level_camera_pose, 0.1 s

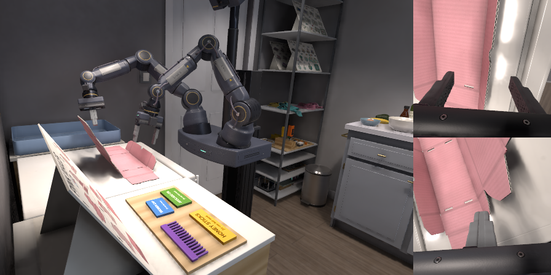R -510 272 1139, 28 86 -43, -92 12 -37, 0. L -263 324 1069, -20 97 -16, 77 26 58, 80. Base. Camera 1271, 1 27 96, 100 -5 0
R372568535528586457408512463000 L434581517480597484577526558080 B500500500

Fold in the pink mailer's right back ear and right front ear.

R374570541527589464418502443000 L434581517480597485577526558080
